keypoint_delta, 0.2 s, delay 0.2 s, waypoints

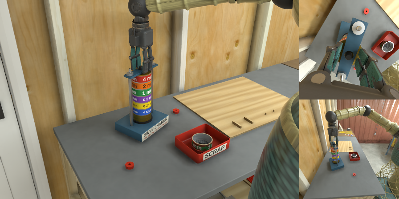R -34 429 1072, 0 100 1, 80 0 -61, 46. Camera 718, 0 48 88, 100 0 0

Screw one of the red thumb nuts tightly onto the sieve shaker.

R500460500500500500500500500
